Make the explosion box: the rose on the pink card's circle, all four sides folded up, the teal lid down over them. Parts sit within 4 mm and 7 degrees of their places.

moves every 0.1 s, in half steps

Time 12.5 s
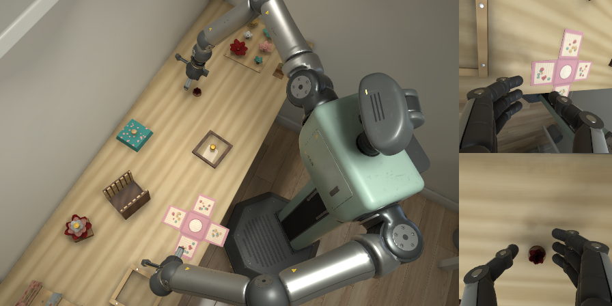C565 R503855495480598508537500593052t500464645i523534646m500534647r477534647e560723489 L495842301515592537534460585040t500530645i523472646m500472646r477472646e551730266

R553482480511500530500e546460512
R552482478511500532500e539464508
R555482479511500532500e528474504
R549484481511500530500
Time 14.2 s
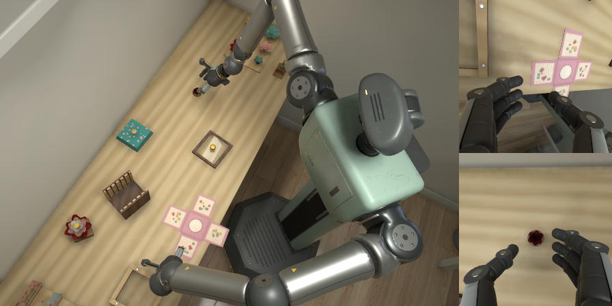C565 R515851490458589517537500593052t500464645i523534646m500534647r477534647e569714491 L495842301515592537534460585040t500530645i523472646m500472646r477472646e551730266

R481522508485500460500
R483524508485500460500
R481526508485500460500
R485530507486500464500
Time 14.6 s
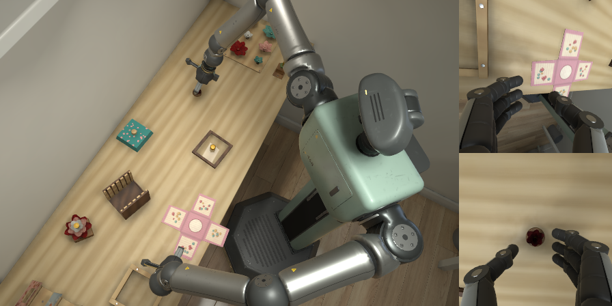C565 R511857492485599506537500593052t500464645i523534646m500534647r477534647e563721490 L495842301515592537534460585040t500530645i523472646m500472646r477472646e551730266

R490536502490500474500
R496540501494500485500
R500536500
R504528499
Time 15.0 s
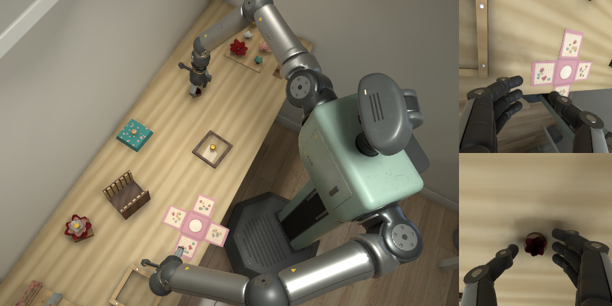C565 R510866492498600500537501593052t500464645i523534646m500534647r477534647e555731487 L495842301515592537534460585040t500530645i523472646m500472646r477472646e551730266

R504520499
R502516500
R502508500
R502508500500500500500m500501500
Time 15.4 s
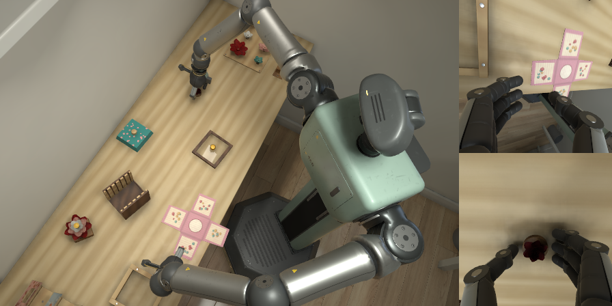C565 R510868492498600501537500593051t500464645i523534646m500533647r477533646e553733486 L496842300515592537534460585040t500530645i523472646m500472646r477472646e551730266

Rt500501499
Rm500502500r500501501
Rt500502500i500499501m500499501r500499501
R502504498t500506500i500495500m500495500r500496501
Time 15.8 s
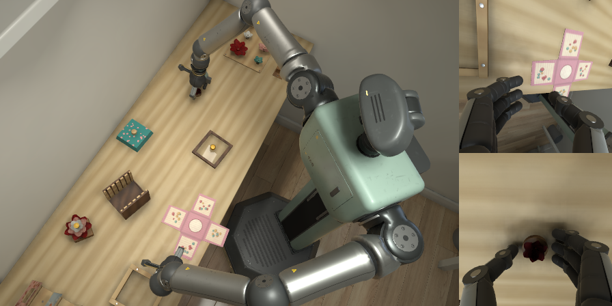C565 R510868492499600500537500593051t500464645i523534646m500533646r477533646e553733486 L495842301515592537534460585040t500530645i523472646m500472646r477472646e551730266

R502500498t500509500i500492500m500492500r500492500
R502500498t500512500i500489500m500489500r500489500
Rt500512500i500489500m500490500r500488500
Rt500505500i500495500m500499500r500494500
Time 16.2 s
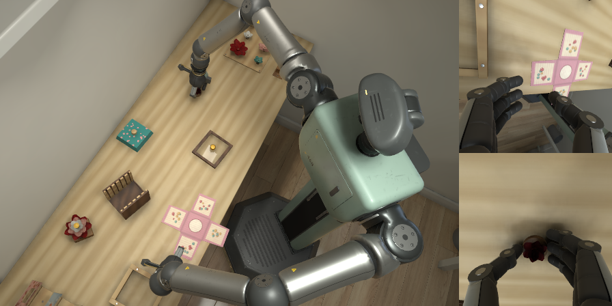C565 R510868493499600500537500593036t500471645i523524647m500526647r477524646e553733486 L495842301515592537534460585040t500530645i523472646m500472646r477472646e551730266

Rt500499500i500495500m500501500r500496500
Rt500503499i500499500m500497499r500501500
Rt500506498i500498499m500495499r500499499
Rt500507498m500494499
R504500499r500499500
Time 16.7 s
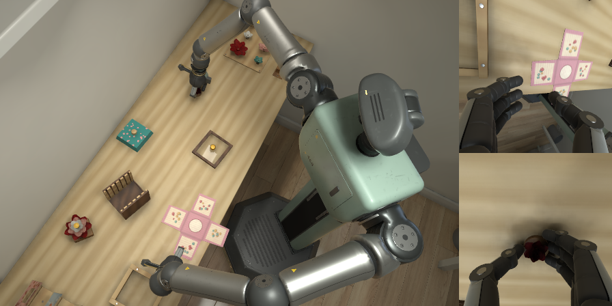C565 R510868492499600500537500593036t500473645i523519646m500527647r477521646e553733486 L495842301515592537534460585040t500530645i523472646m500472646r477472646e551730266

R504494499m500495499r500499500
R503488495
R503478477
R502470456
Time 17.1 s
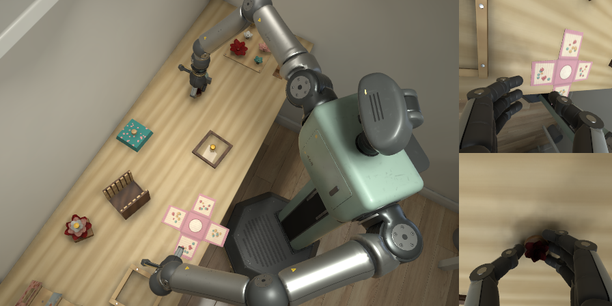C565 R510865489498600500537500593036t500474645i523519646m500528647r477520646e555731487 L495842301515592537534460585040t500530645i523472646m500472646r477472646e551730266

R503468440
R503472432
R504476427
R505478423t500504499m500493499
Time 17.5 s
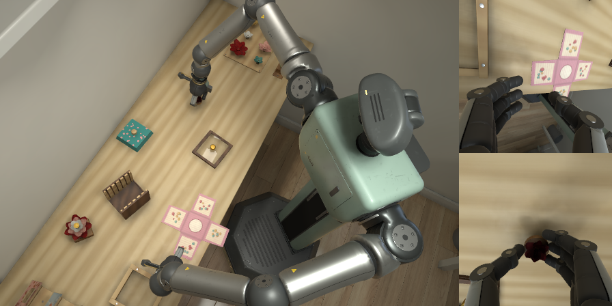C565 R510860475498600501537500593036t500474645i523519646m500528647r477520646e556728488 L495842301515592537534460585040t500530645i523472646m500472646r477472646e551730266

R501480416
R502482411
R503484405
R504486403
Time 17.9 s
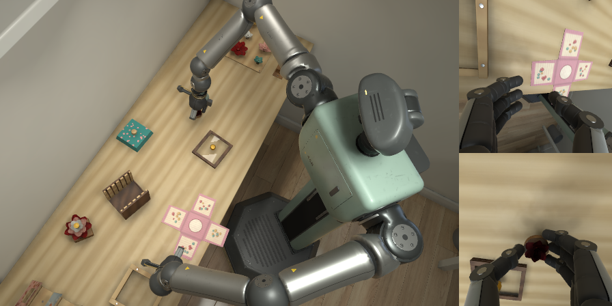C565 R510856455498600501537500593036t500474645i523519646m500528647r477520646e554729487 L495842301515592537534460585040t500530645i523472646m500472646r477472646e551730266

R504486399
R501486397
R503490397
R505492396e451540466
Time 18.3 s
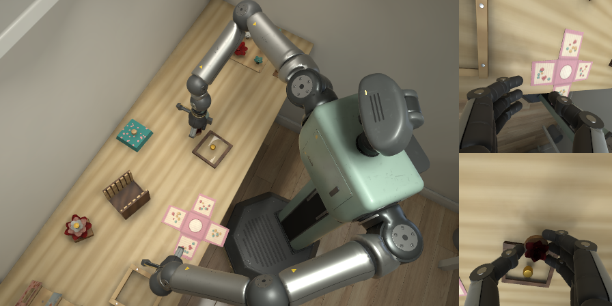C565 R511854433498600501537500593036t500474645i523519646m500528647r477520646e547736483 L495842301515592537534460585040t500530645i523472646m500472646r477472646e551730266

R505492394e446540459
R502492393e442542452
R504496392
R504496390
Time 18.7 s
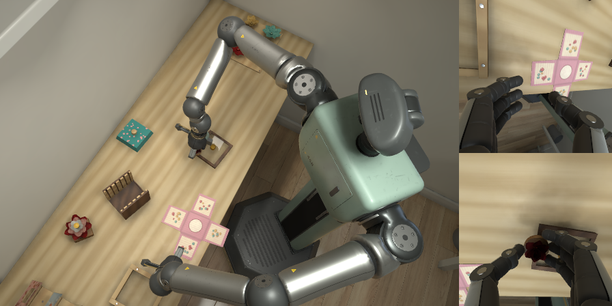C565 R511853410499600501537500593036t500474645i523519646m500528647r477520646e535745473 L495842301515592537534460585040t500530645i523472646m500472646r477472646e551730266

R504498392
R504498392
R505500396
R505502396e445526410
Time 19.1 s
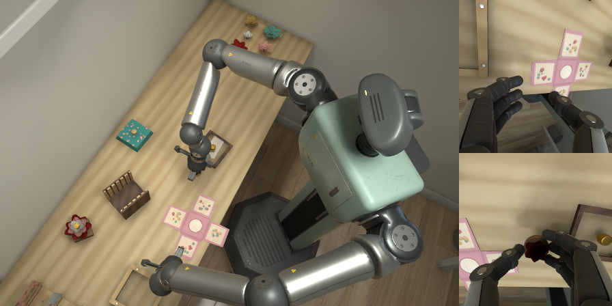C565 R511853387499600501537500593036t500474645i523519646m500528647r477520646e524755457 L495842301515592537534460585040t500530645i523472646m500472646r477472646e551730266

R504502399e444510406
R502504401e447500403
R504506403e453494400
R504508409e463494408
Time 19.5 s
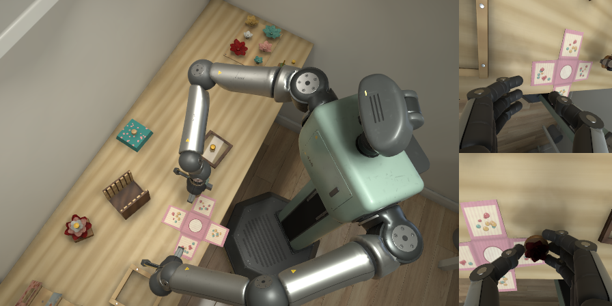C565 R511855366499600501537500593036t500474645i523519646m500528647r477520646e512756436 L495842301515592537534460585040t500530645i523472646m500472646r477472646e551730266

R503510413e476506411
R504512419e487516415
R505514425e493518424
R505516431
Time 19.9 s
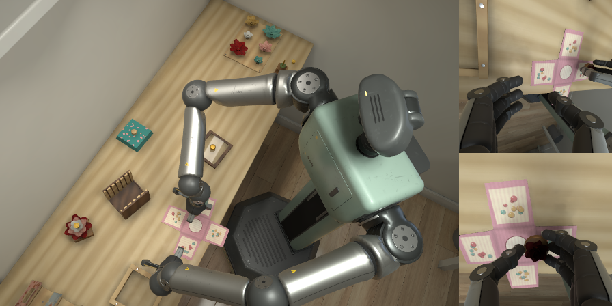C565 R511858349499600501537500593036t500474645i523519646m500528647r477520646e509758418 L495842301515592537534460585040t500530645i523472646m500472646r477472646e551730266

R502520438
R503522448
R504514470
hold
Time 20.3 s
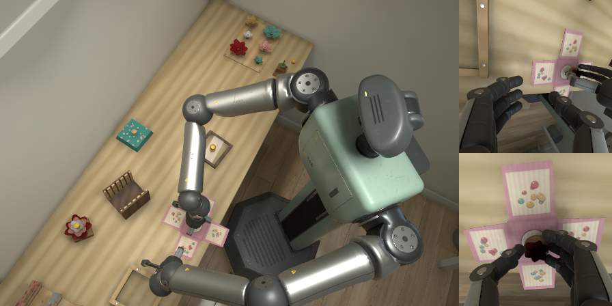C565 R512862340499600501537499593036t500474645i523519646m500528647r477520646e509761407 L495842300515592537534460585040t500530645i523472646m500472646r477472646e551730266

hold
R502498502498500500500m500492498
hold
R502500500
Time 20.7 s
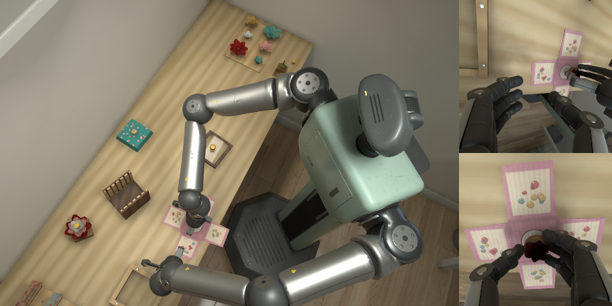C565 R512862340499600500537500593036t500474645i523519646m500527647r477520646e509762407 L495842301515592537534460585040t500530645i523472646m500472646r477472646e551730266

R503508495
R505516493
R505518495
R504516499
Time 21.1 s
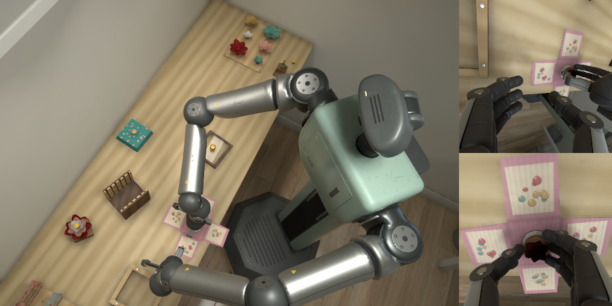C565 R512866339499600500537500593036t500474645i523519646m500527647r477520646e510763406 L495842300515592537534460585040t500530645i523472646m500472646r477472646e551730266

R502512500
R502508500
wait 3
R502498502
hold
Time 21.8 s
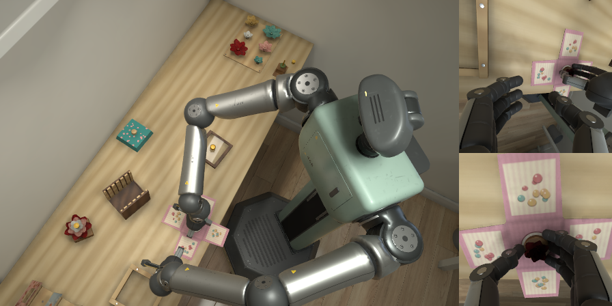C565 R512867339499600500537500593036t500474645i523519646m500527647r477520646e511764405 L495842301515592537534460585040t500530645i523472646m500472646r477472646e551730266

R503500503
hold
hold
hold
Rt500502500m500496499 L504500501
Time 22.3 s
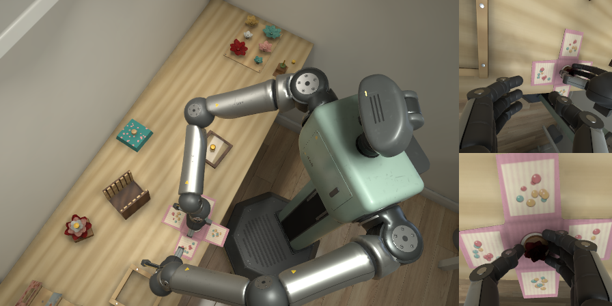C565 R512867339499600500537500593036t500474645i523519646m500527647r477520646e511764406 L495842301515592537534460585040t500530645i523472646m500472646r477472646e551730266

Rt500501500m500500501 L505502503
Rt500499500i500501500m500501500r500501500 L505504505
R500496502 L506504507
Rt500499500i500502500m500501500r500502500 L508506506
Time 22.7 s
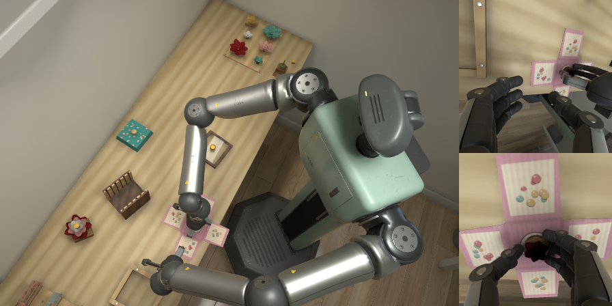C565 R512867340499600500537500593038t500472645i523520646m500528647r477521646e511764406 L496843301515592537534460585040t500530645i523472646m500472646r477472646e551731266

R502494500t500499500i500502500m500501500r500502500 L508506506498500500500
R502488500t500495500i500506500m500505500r500506500 L507506505
R502480500t500493500i500511501m500506500r500510501 L508506506
R502470500t500494500i500511501m500504500 L508506506
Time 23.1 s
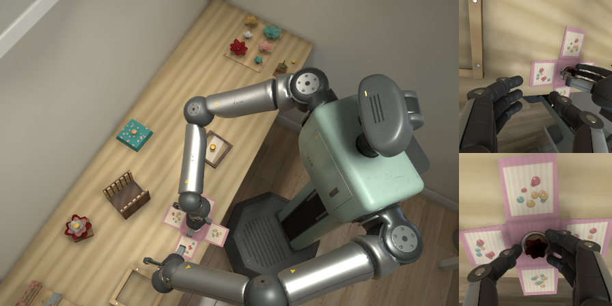C565 R512865340499600500537500593045t500469645i523525646m500532647r477526646e510763406 L497845303515592536534461586040t500530645i523472646m500472646r477472646e551731267

R503462503r500507501 L506506507498500502500
R512458526493500504500 L506506507
R525460554483500506500r500502500 L508506506
R532462577475500508500 L508506508
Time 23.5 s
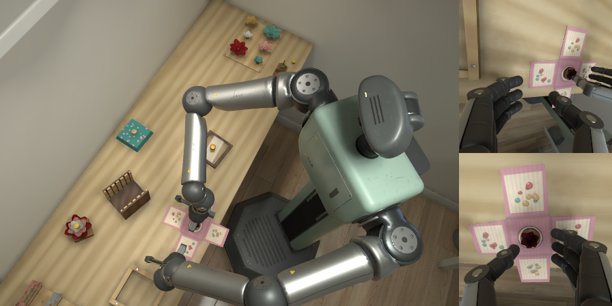C565 R514857345496600494537507593050t500466645i523532647m500533647r477532647e509760417 L498847304514592536534462586040t500530645i523472646m500472646r477472646e551732267

R537464592473500508500 L506504509
R540468595473500508500 L506504507
R540474594474498510500 L505504503498500500500
R538484584476498510500 L507504503
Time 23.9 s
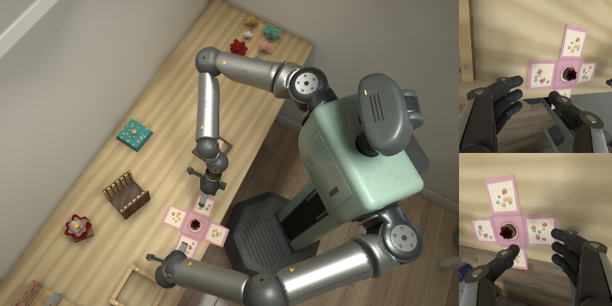C565 R522850364489596475535528589050t500466645i523532647m500533647r477533647e520755453 L498848305514593535534462586040t500530645i523472646m500472646r477472646e551733267

R531492571479500507500 L507504503
R518498541486500503500
R507500513
hold
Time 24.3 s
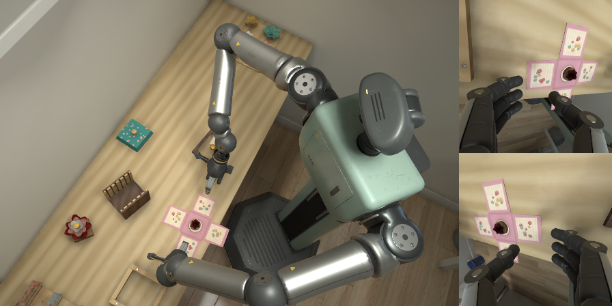C565 R526849374486593465534538586050t500466645i523532647m500533647r477533647e532750469 L499849306514593535534463586040t500530645i523472646m500472646r477472646e551734267

hold
R502498500
hold
hold
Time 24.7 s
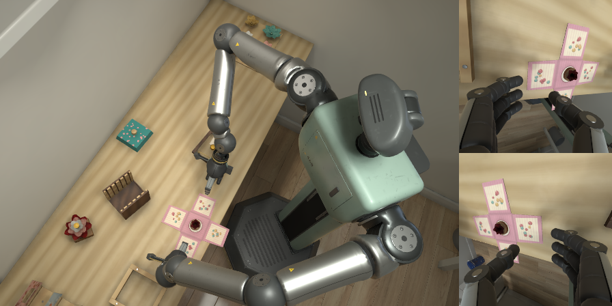C565 R526849374486593465534538586050t500466645i523532647m500533647r477533647e532749469 L499849306514593535534463586040t500530645i523472646m500472646r477472646e551733267

L504496501
L504496499
hold
hold
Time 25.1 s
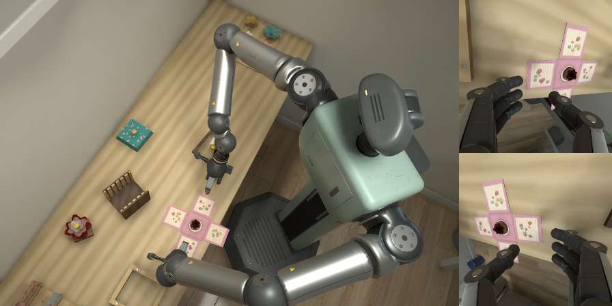C565 R526849374487593465534538586050t500466645i523532647m500533647r477533647e532750469 L499849306514593535534463586040t500530645i523472646m500472646r477472646e551733267

hold
R501516496t500503500i500496500m500496500r500496500 L504516501t500497500i500503500m500503500r500503500
R501536494t500505500i500495500m500494500r500495500 L502534502t500495500i500504500m500504500r500504500
R500544492i500495500r500495500 L505544505i500504500m500504500r500504500
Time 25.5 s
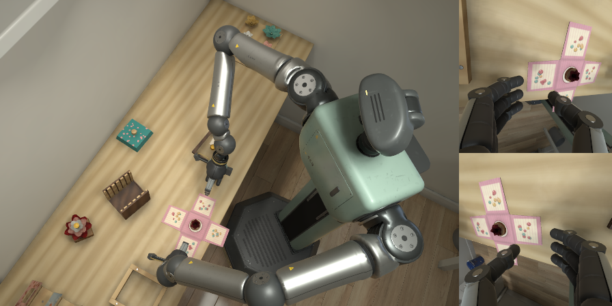C565 R525853373487593465534538586046t500467645i523530647m500531647r477531647e532752468 L499853306514593535534462586036t500528645i523474646m500474646r477474646e551736269

R500546490t500505500i500495500m500494500r500495500 L505544505t500495500i500504500m500504500r500504500
R500542492t500505500i500495500m500494500r500494500 L508542506t500495500i500504500m500504500r500504500
R503540493t500505500i500495500m500494500r500494500e491520479 L506540507t500495500i500504500m500504500r500504500
R501532494t500505500i500495500m500494500r500494500 L505532505t500495500i500504500m500504500r500504500
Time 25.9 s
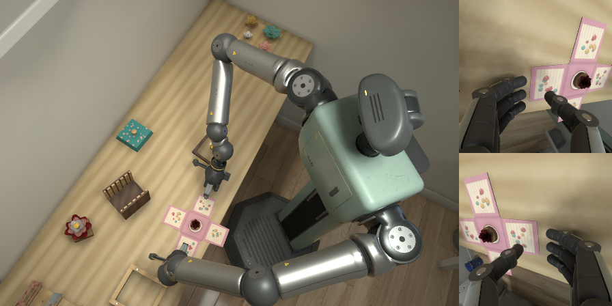C565 R525863372487593465534538586033t500473645i523524647m500524647r477524647e531757464 L499862308514593535534462586026t500523645i523479646m500478646r477478646e551744273

R501526494t500505500i500495500m500494500r500494500 L505526503t500495500i500504500m500504500r500504500
R501520496t500505500i500495500m500494500r500494500 L504520501t500495500i500504500m500504500r500504500
R502516498t500505500i500495500m500494500r500494500 L504514501t500496500i500504500m500504500r500504500
R500514498t500505500i500496500m500495500r500495500 L504512501t500496500i500504500m500504500r500504500
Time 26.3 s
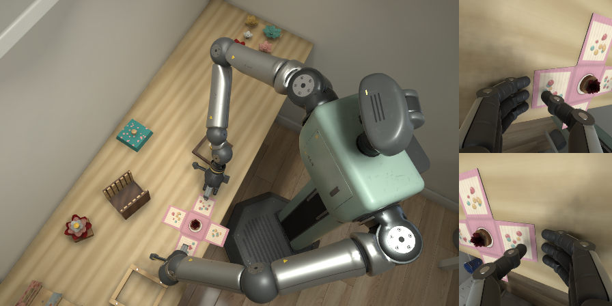C565 R525867371487593465534538586020t500478645i523517646m500516646r477516646e530759462 L499867308514593535534463586016t500517645i523484646m500484646r477484646e551748275

R499514496t500505500i500497501m500495500r500496500 L505514503t500496501i500503501m500503501r500503501
Rt500505500i500498501r500497501 Lt500496500i500503501m500503501r500503501
R499510496t500505500i500498502m500499501r500498501 Lt500496500i500502501m500502501r500502501
Rt500505500i500499502 Lt500496499i500499501m500499501r500499501
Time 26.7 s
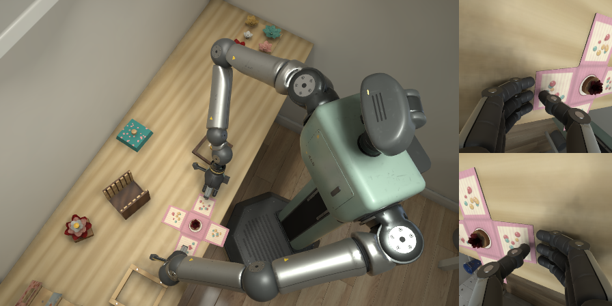C565 R525868371487593465534538586007t500483645i523510645m500508645r477509645e530760462 L499867308513593534534463587006t500513645i523490645m500490645r477490645e551749276

Rt500505500 Lt500489496i500502500m500502500r500502500
Rt500504499i500502501m500501501r500501501 Lt500483492i500505498m500505498r500505498
R499506496t500510496i500499500m500497500r500497500 L508506506
R500502490t500515492i500496498m500494498r500494498 L508500506t500505502i500497502m500498502r500497502
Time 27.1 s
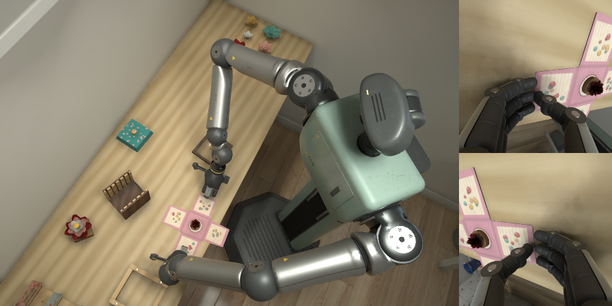C565 R525868371487593465534538586000t500489644i523507645m500506645r477506645e530760462 L499868308514593534534463586000t500504642i523494644m500492644r477494644e551750276

R502498483t500512494i500496499m500496499r500496499 L510494510t500507503m500498503
R503496485t500497502i500504502m500505502r500505502 L510494510t500508503m500498503
R499496488m500504502r500506503 L510498510t500504502i500496502r500496502
R499498488i500505503r500506503 L510500510t500502501
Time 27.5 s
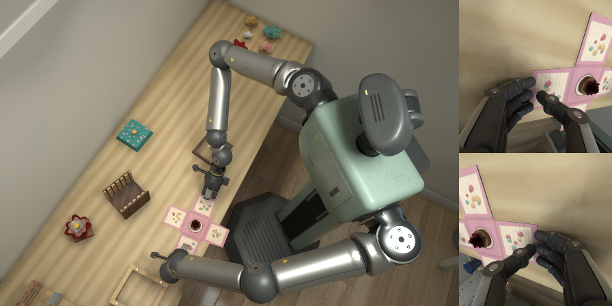C565 R525868369487593465534537586000t500491643i523508646m500508646r477508646e529761460 L500867310513593534534463587005t500511644i523491646m500488647r477491646e551748275

R497498488i500504502m500502501r500505502 L511502512m500502500r500498501
R498496490m500502501 L510498510i500500501
R498490492 L510492508i500501500m500505499r500501500
R500480492m500499500 L508482506r500501500
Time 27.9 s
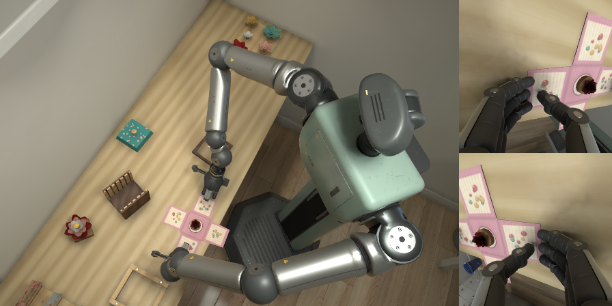C565 R524867368487593465534537586006t500489644i523513648m500513648r477513648e529760460 L501866311513593534534463587010t500512645i523489647m500484649r477489647e551747275

R500468492i500499500 L506470509m500509498
R497460488i500497499r500498499 L509460512m500510497
R496456484i500496499m500495498r500497499 L512458518m500511496
R492456475i500495498m500494498r500496499 L513458522502500500500m500513495
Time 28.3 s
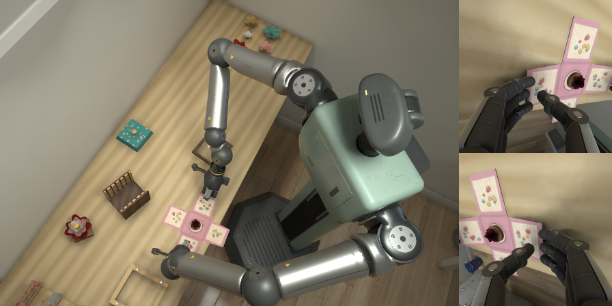C565 R524860367487593465534537586007t500489645i523514648m500514648r477514648e528758461 L501859312513593534534464587011t500512645i523490647m500483649r477490647e551740271

R491458471r500495498 L514460527m500514495
R490464467i500494498m500493498 L515468529m500514495
R491476471i500494498m500493498r500494499 L514480527m500514495
R496496484i500494498m500493498r500495499 L509498514
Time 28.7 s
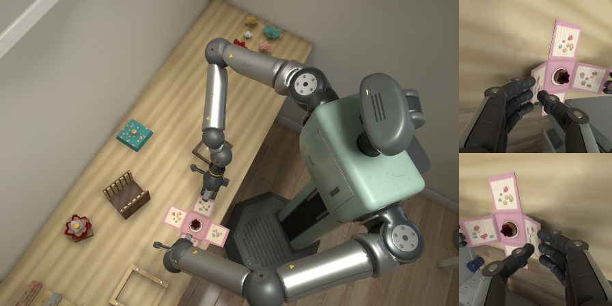C565 R523852363487593466534537586004t500489645i523511647m500511647r477511647e525756458 L503851316513593534534464587005t500512645i523491646m500489646r477492646e550734270

R502512500m500494498r500496499 L504514499i500498500m500511496
R504522507 L500526490i500497501r500497501
R507526513 L499528486i500496501r500496501
R508516519i500498500 L498518482r500495501
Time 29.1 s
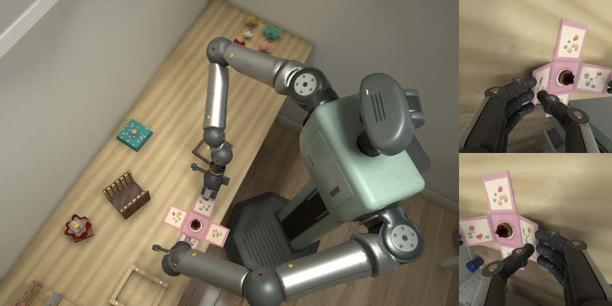C565 R524856366487593465534537586001t500489645i523508646m500508646r477508646e527756460 L502855313513593534534463587003t500512645i523492646m500491646r477493646e550737270

R509504521m500498500r500500501 L495506479i500496502
R510498516i500501501m500501501r500501501 L496498482i500498501m500501500r500498501
Ri500503501m500503501r500502501 Li500501500m500495502r500501500
Rm500503501 Lm500494503
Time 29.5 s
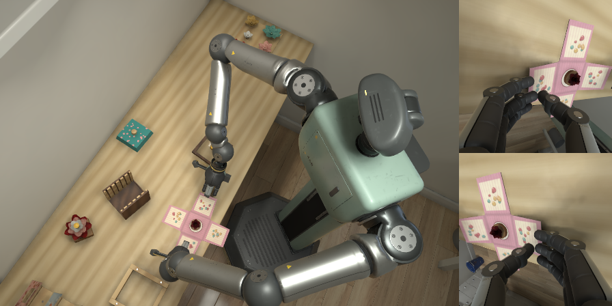C565 R525856369487593465534538586001t500489645i523508646m500507646r477508646e529756463 L501856310514593535534463586000t500512645i523489647m500495645r477489647e551738270

Rr500502500 Lm500495502
hold
hold
Rm500501500 L502500498m500499500
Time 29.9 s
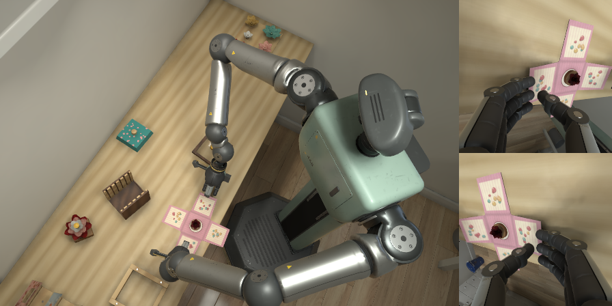C565 R525856369487593465534538586002t500489645i523510647m500509646r477510646e529755463 L500856310514593535534463586004t500512645i523490647m500491647r477490647e551738270

R502498498
hold
hold
hold
R500506516t500496500i500504500m500504500r500504500 L505504485t500503500i500497500m500496500r500497500
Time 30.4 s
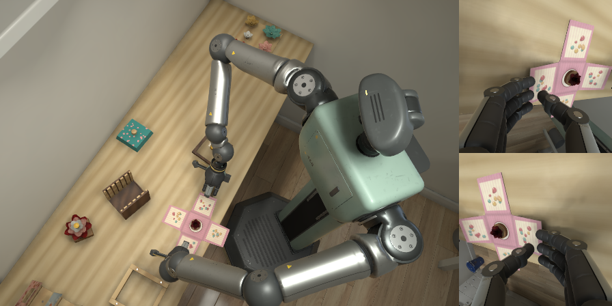C565 R524856368487593465534538586003t500489645i523510647m500510646r477510646e529756463 L500856310514593535534463586004t500512645i523490647m500490647r477490647e551738270

R497512531t500492500i500508500m500507500r500507500 L507510470t500506500i500493500m500493500r500493500
R497514540t500489500i500510500m500510500r500510500 L508512461t500510500i500490500m500490500r500490500
R497514533t500489500i500510500m500510500r500510500 L509512467t500511500i500489500m500490500r500489500
R494518508i500507500 L513516493
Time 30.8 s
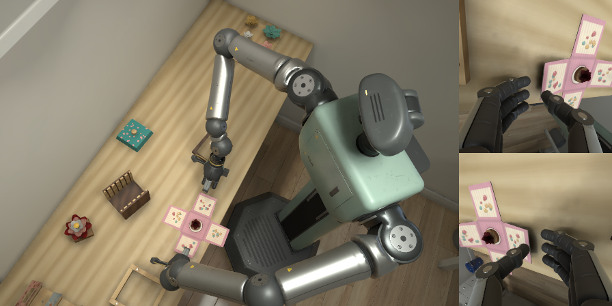C565 R523859376486593465534538586021t500480645i523519646m500519646r477519646e533753468 L501858303514593535534463586021t500520645i523482647m500482647r477481647e552740267

R491520479e479514472 L515520519r500496500
R492516473e477514470 L512518526m500498500
R493508479e485512479 L508510517
R498506484 L509506514
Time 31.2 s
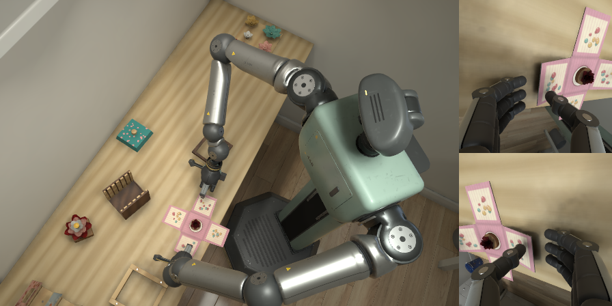C565 R521863372487593465534538586029t500476645i523523647m500522646r477523646e530756463 L503862307514593535534463586029t500525645i523477647m500478647r477477647e552742269

R498506484 L510504516
R498506484 L510506516
R496506484 L509506514
R497504486 L509504510
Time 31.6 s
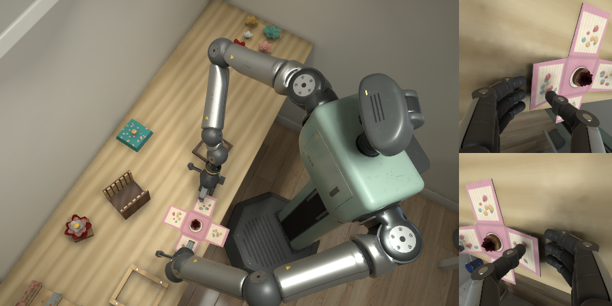C565 R520865369486593465534538586029t500476645i523523647m500522646r477523646e528758460 L505864311514593535534463586030t500525645i523477647m500477647r477477647e552743270

R498502490 L506502507
hold
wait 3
Rt500501500i500498500m500499500r500499500 Lt500498500i500502500m500502500r500502500
Rt500504500i500495500m500496500r500495500 Lt500494500i500505500m500505500r500505500
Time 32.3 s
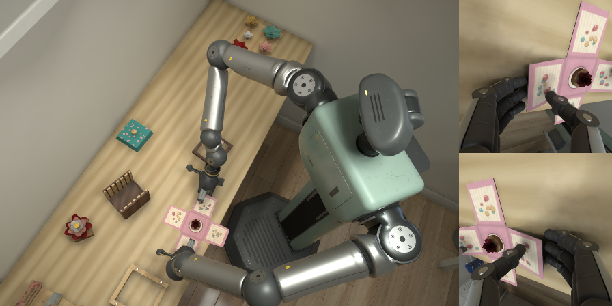C565 R519865367487593465534538586029t500476645i523522647m500522646r477523646e527759459 L505864312514593535534463586029t500525645i523477647m500478647r477478647e551743270

Li500505500
Rt500504500i500495500m500496500r500495500 Lt500494500i500505500m500505500r500505500
Rt500504500i500495500m500496500r500495500 Lt500494500i500505500m500505500r500505500
Rt500504500i500495500m500496500r500495500 Lt500494500i500505500m500505500r500505500
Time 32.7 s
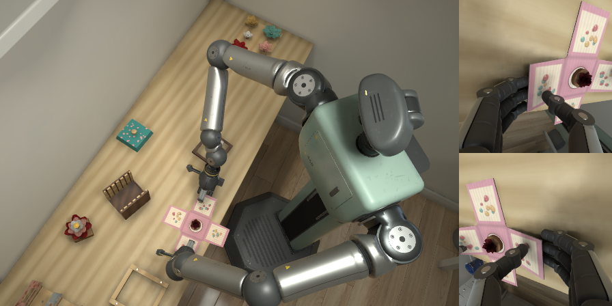C565 R519865367487593465534538586020t500480645i523517647m500518646r477517646e527759459 L505864312514593535534463586017t500518645i523483647m500483647r477483647e552743270

Rt500504500i500495500m500496500r500495500 Lt500494500i500505500m500505500r500505500
Rt500504500i500495500m500496500r500495500 Lt500494500i500505500m500505500r500505500
Rt500504500i500495500m500495500r500495500 Lt500494500i500505500m500505500r500505500
Rt500504500i500495500r500495500 Lt500499500i500506500m500505500r500506500
